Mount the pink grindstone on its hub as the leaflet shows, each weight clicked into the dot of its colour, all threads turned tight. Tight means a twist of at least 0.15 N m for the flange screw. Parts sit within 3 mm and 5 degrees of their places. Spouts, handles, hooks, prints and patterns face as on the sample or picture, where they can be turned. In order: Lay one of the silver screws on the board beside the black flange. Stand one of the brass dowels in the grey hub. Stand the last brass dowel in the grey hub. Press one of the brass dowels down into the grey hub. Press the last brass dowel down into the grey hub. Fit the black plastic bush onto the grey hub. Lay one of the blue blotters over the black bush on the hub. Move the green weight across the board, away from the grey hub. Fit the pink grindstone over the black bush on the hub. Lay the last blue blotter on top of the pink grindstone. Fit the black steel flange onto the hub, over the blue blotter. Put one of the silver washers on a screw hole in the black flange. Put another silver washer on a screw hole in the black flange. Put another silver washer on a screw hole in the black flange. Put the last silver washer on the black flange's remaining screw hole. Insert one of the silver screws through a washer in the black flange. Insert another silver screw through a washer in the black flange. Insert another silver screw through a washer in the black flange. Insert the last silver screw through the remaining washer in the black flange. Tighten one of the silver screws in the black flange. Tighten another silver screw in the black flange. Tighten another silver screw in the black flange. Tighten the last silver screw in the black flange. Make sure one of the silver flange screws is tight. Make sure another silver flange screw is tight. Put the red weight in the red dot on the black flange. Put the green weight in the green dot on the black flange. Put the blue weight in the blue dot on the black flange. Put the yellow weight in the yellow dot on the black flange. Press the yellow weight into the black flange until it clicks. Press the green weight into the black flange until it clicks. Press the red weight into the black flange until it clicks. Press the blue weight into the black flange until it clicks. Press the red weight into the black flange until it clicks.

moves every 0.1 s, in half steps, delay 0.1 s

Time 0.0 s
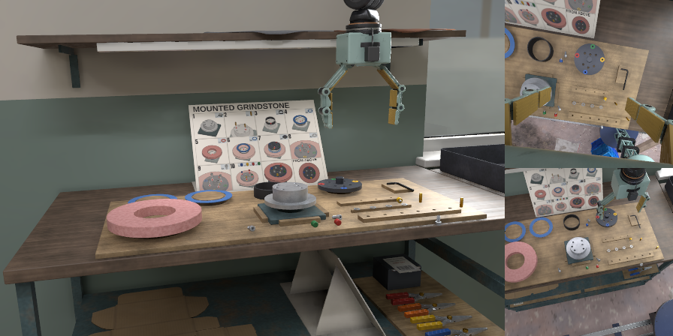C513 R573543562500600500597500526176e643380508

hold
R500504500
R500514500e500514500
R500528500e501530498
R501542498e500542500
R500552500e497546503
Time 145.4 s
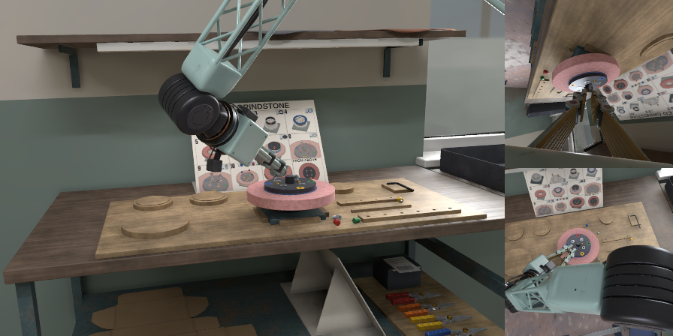C513 R515559518547546576426473562012e556431446

R512508518514472443500
R508512512509482461500
R504512506507490477500
R501510503
R502508501501498496500
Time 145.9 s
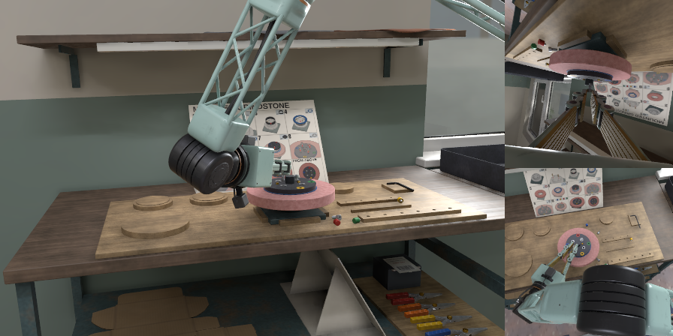C513 R518561522544521587411499545012e546444442

R502504501498500499500
hold
hold
hold
hold
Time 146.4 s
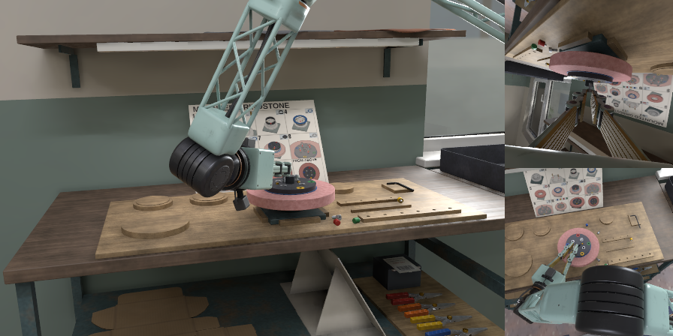C513 R518562522544521587411500545012e546445442

R500502500
R500506500
R500512500
R498516499
R498512499
R500506500
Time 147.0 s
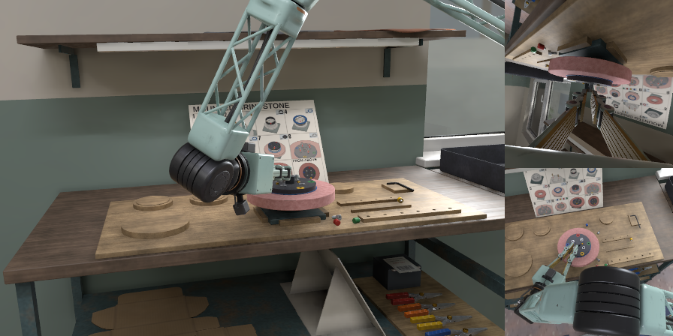C513 R518564522544521587411500545012e545447442

hold
R500502500
hold
R500500500
hold
R500500500
R500504500
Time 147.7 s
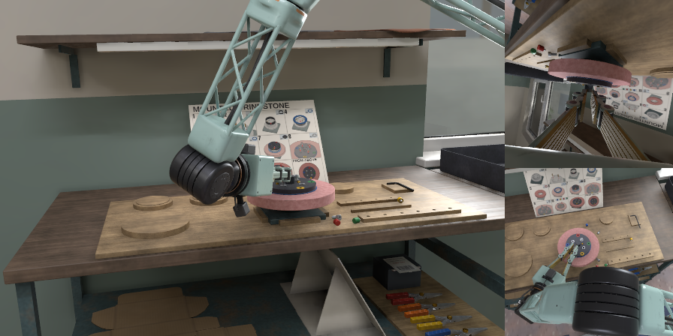C513 R518565522544521587411500545012e544448442

R500508500
R500510500
hold
R500504500
R500504500500500500500
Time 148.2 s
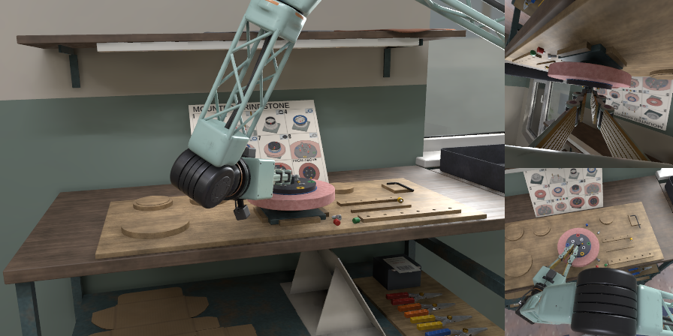C513 R518566521544521588410500545012e544449442

hold
hold
R500504500500500500510
R500504500500500500507
hold
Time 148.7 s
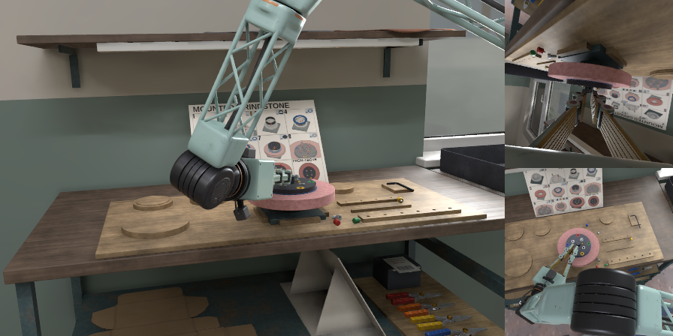C513 R518566521544520588410500545012e543449442

hold
R499496502499500504500
R501490503498502506500
R508476507499508514500
R512458513497516529500
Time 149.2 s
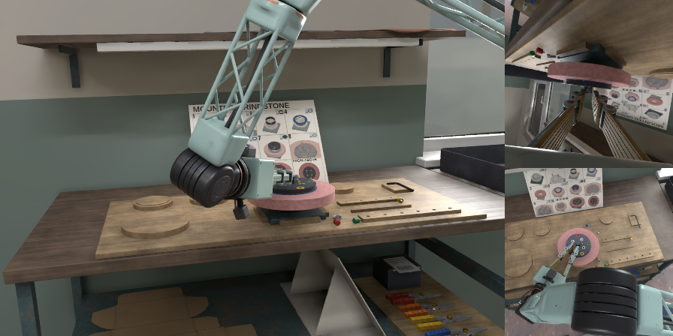C513 R518566522544522587411498545019e544448443

R520450521496528543500
R525456525497536557503
R527474530497544563503
R529486529498548564503
R529498531499550562503
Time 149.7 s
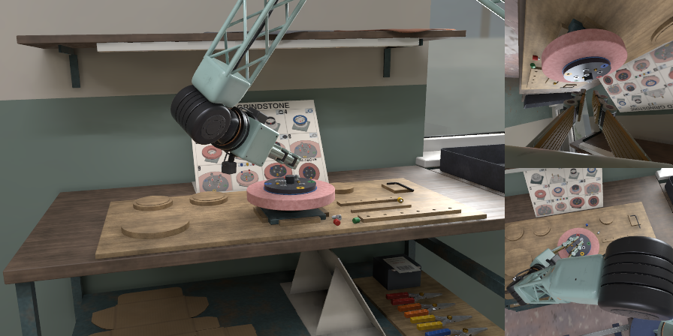C513 R523556527551544574434465567019e557431452

R529502529500554560503
R529500531501556558503
R527500530501558556503
R527500530503560553500
R527500530502564550500
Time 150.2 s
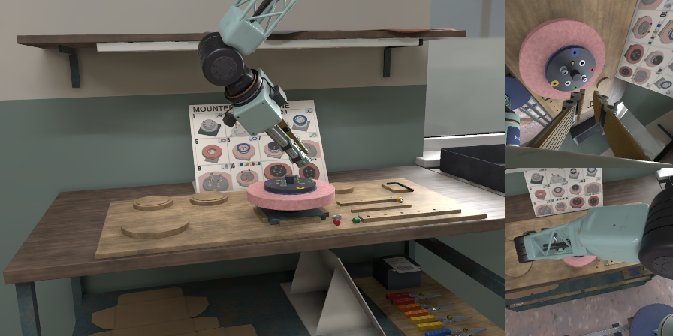C513 R531556535550572548500444583022e573418466

R529502531501566548500
R529500531501568546500
R527500530502568544500
R528500528503570542500
R528500528502572537500
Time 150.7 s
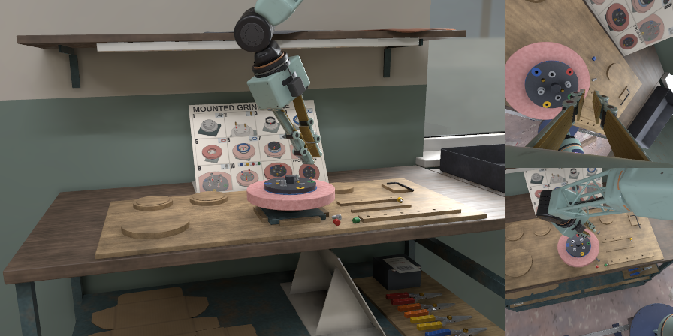C513 R538556544537590523569457558022e590409480

R529500531499574534500
R526504532499574534500
R529510531500574532500
R528528528497574529500
R523546528496570526500
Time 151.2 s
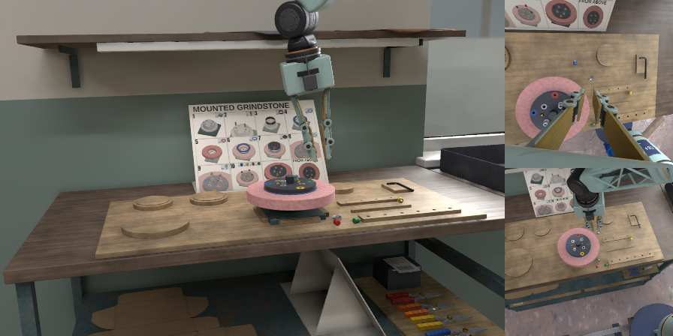C513 R545557552515599506599485496022e606402489

R519562523498556521500
R516572515499538513500
R508570507500520506500
R503562503500508504500
R500540500
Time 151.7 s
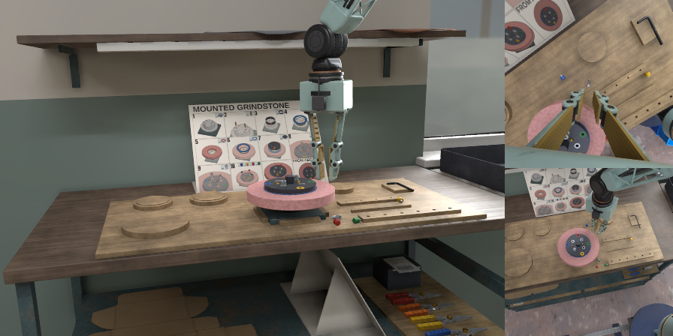C513 R550574557501600499588499452022e609406500

R500520500
R500508500
hold
R500502500
hold
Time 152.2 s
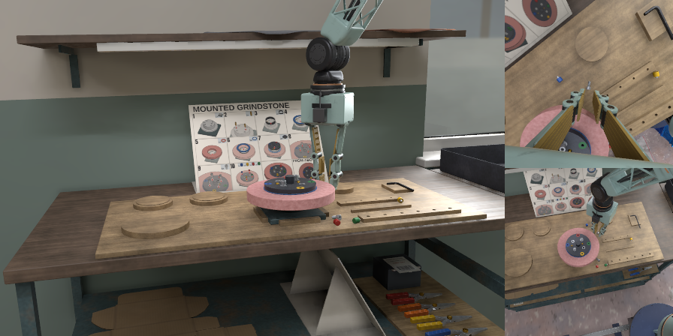C513 R550580557500600500587500451022e608408502

hold
hold
R500502500
R497506501500502500500
R497514503500504500500
R495524502
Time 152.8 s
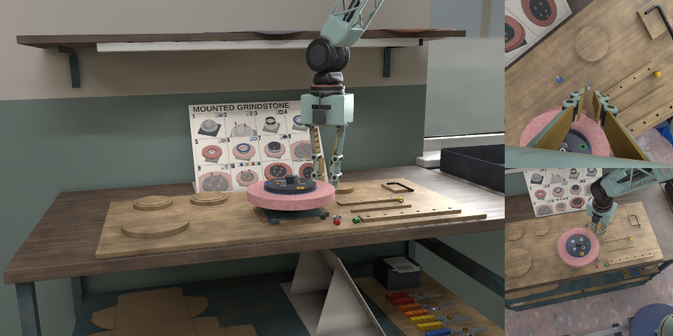C513 R550581557500600500587500451022e607408502

R497528501500502500500
R498528499
R500518500
R500510500
hold
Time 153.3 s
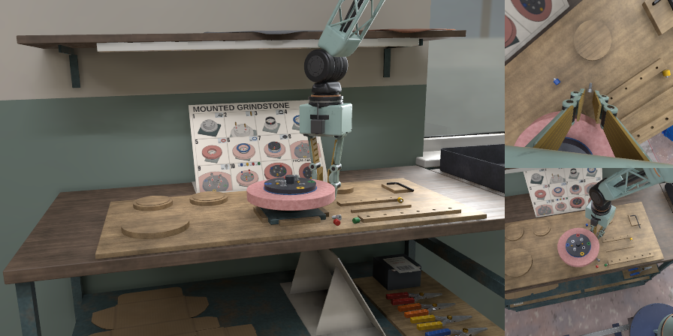C513 R549587557500600500586500449022e604412505

hold
hold
R500500500500500500478
hold
hold
hold
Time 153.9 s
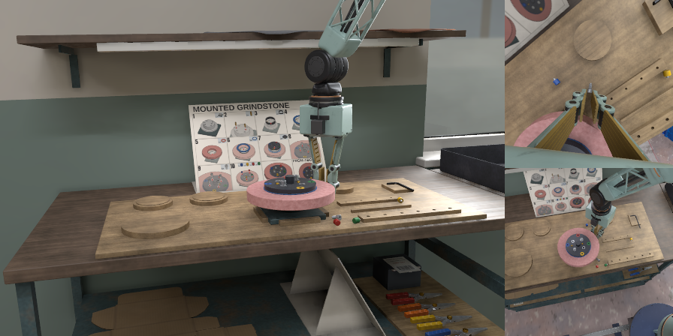C513 R549587557500600500586500449012e604412505

hold
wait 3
R500494500
R500484500
R500462500
R500438500
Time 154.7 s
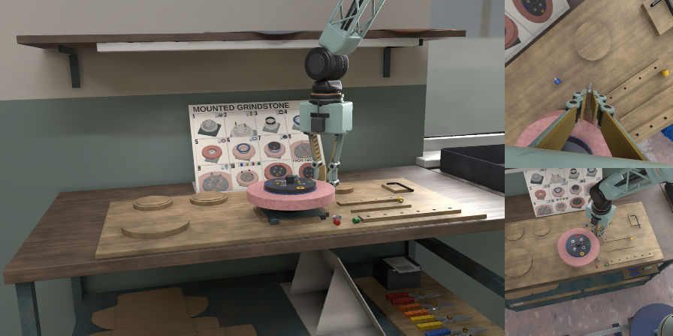C513 R549585557500600500586500449012e605411505

R500412500
R500400500
R500408500
R500428500
R499454502
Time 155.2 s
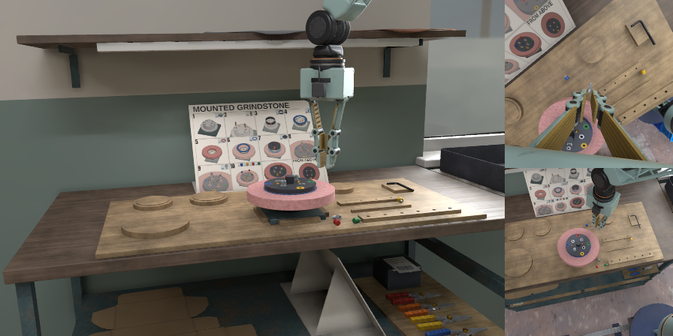C513 R549562557499600500586501450012e614401496

R500478500
R500494500
hold
hold
hold
B500503500
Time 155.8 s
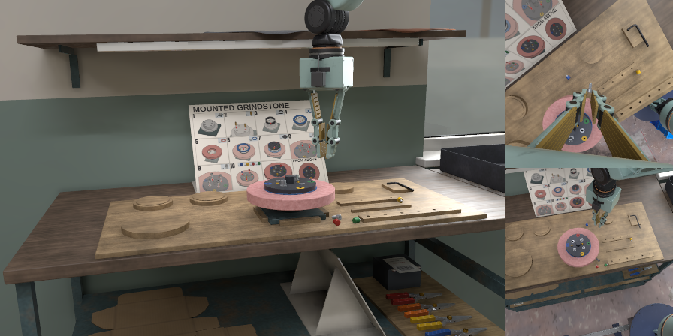C513 R549557557500600500586500450012e616399494

B500515500
B500530500
B500543500
B501550500
B501550500
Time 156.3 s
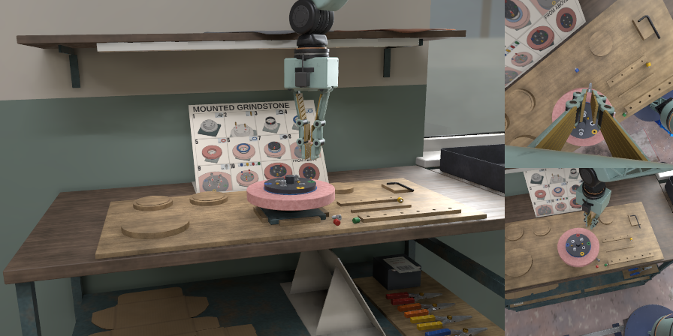C513 R536557554499600500586500449012e606399491

B501543500
B501530500
B500514500
hold
hold
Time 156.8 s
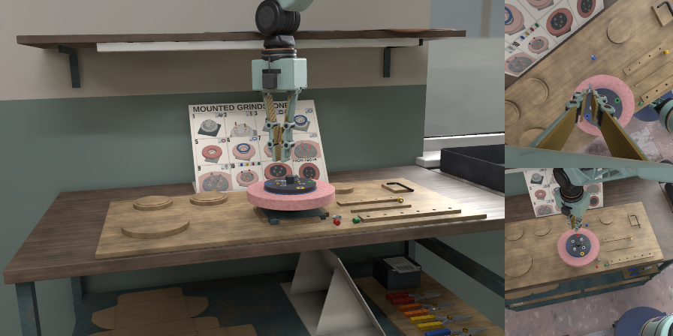C513 R519557550501600500586499450012e586399487

R500500500
hold
hold
R500500500501496498500
R499500497500488496500
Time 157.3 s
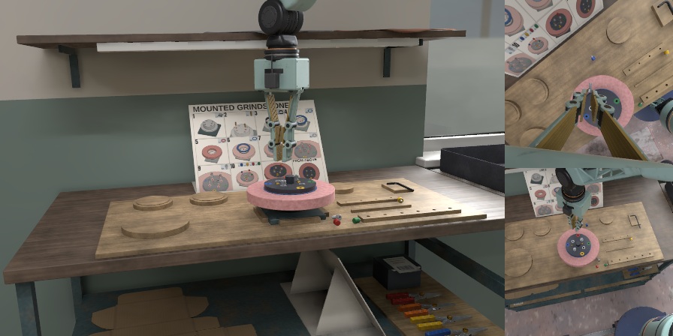C513 R520557550500600500586500449012e587399487

R497500492497472490500
R495500490496454483500
R494500487493436474500
R493502486491426468500
R491502484489422463500
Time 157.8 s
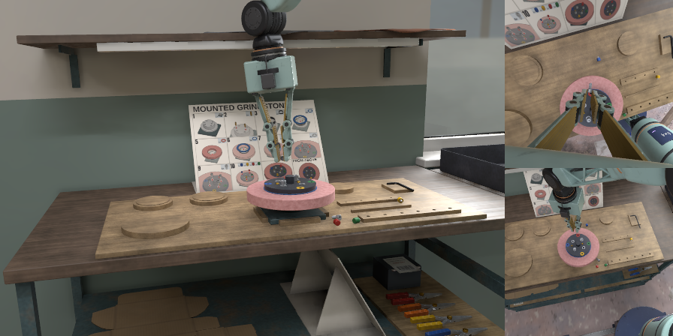C513 R519557548514599499598486488012e581402487

R493502484487422463500
R491502484486424460500
R493502484483426457500
R492500482480428453500
R493500484478430453500
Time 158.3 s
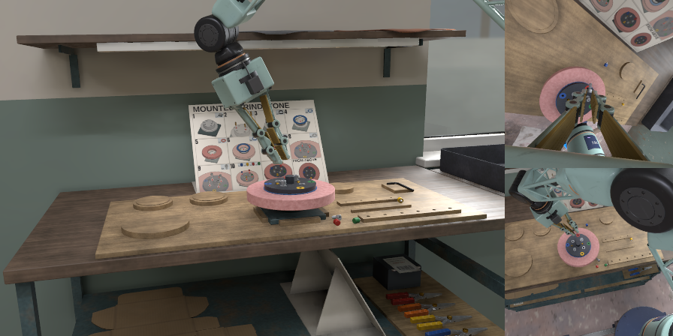C513 R517557543546589507571459557012e562414485

R491500484475436449500
R493500484474438445500
R491502484473442442500
R492500482472448440500
R491500484469452436500
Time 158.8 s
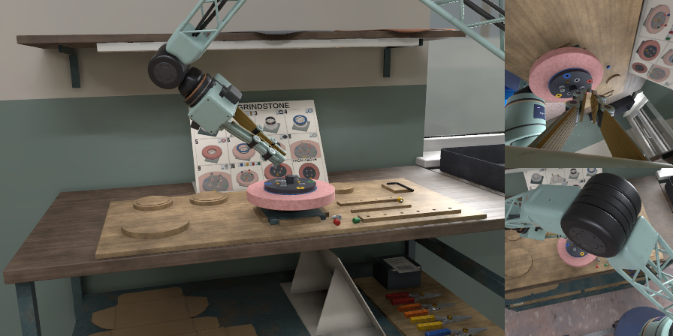C513 R515556539574564523506460592012e540430480

R493502484470458434500
R493508484474466436500
R494514487478474442500
R495522491483482457500
R498526495489490474500
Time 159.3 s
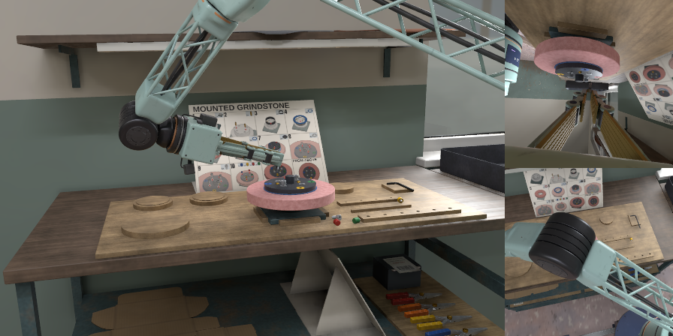C513 R513558535589527537463494593012e521453474

R501520498496496488500
R501512498
R500506500499500502500
R500502500
hold
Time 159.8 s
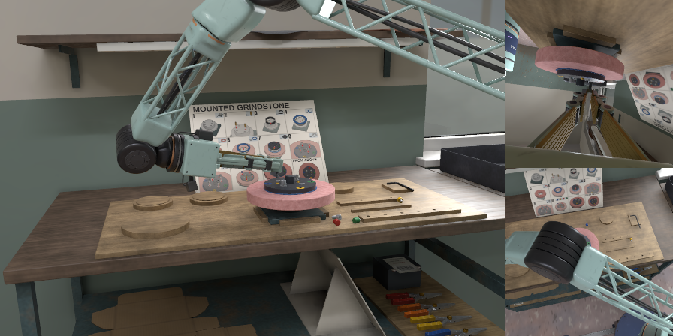C513 R513562535590521539460500592012e516461473

hold
hold
R500502500
R500506500
R500512500
R500514500
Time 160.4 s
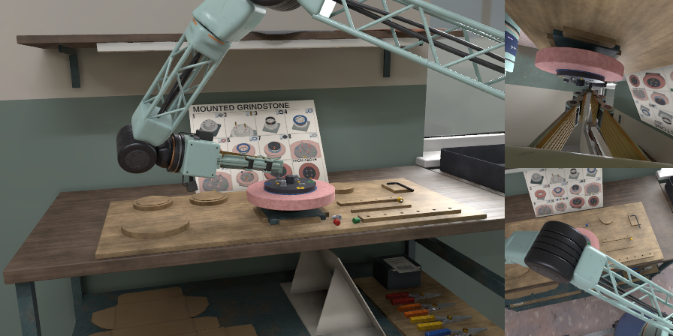C513 R513563535589521539460500592012e516461473

R500512500
R500508500
hold
hold
R500500500
hold
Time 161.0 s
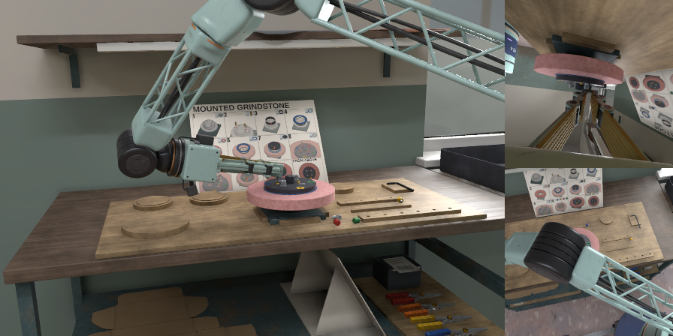C513 R513565535589521539460500592012e515463474

hold
R500502500
R500504500
R500506500
R500508500
R501508498
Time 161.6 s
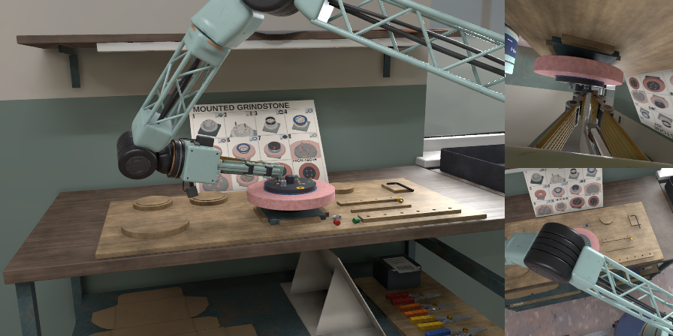C513 R513566535590521539460500592012e515463474

R500504500
hold
hold
R502504501500500500510
R500504500500500500507
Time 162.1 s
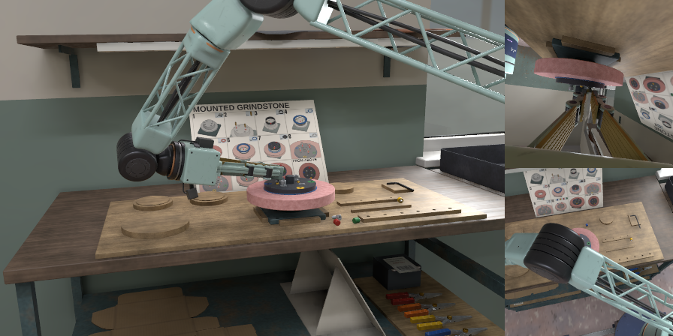C513 R513566535590521539460500592012e515464474

hold
hold
R500494500
R500490500
R500480500
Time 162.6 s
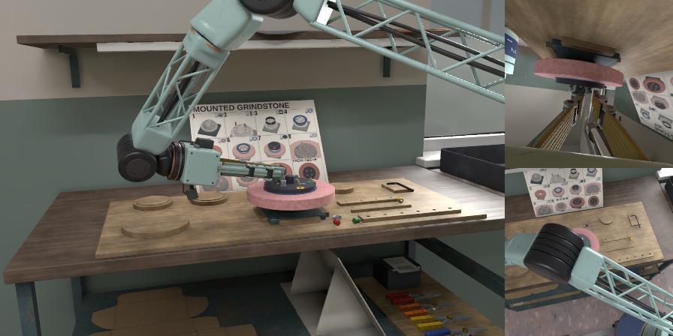C513 R513567535590521539460500592019e515464474

R500468500
R505464498500500506500
R513472494499500513500
R526482489499504525500
R534496483498510538500
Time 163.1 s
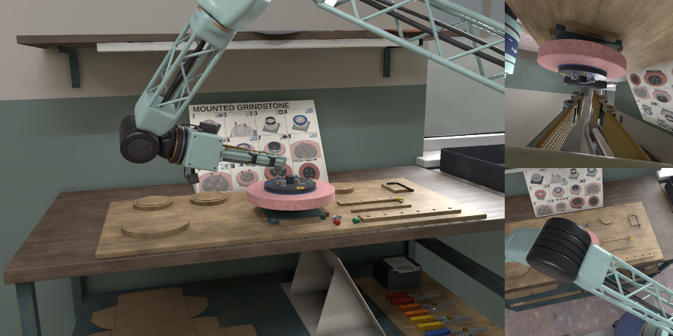C513 R515559534588527539460497592019e519456472

R545498479498514549500
R546500477498520553500
R548498476498524555500
R546502477499528558500
R548500476500532556500
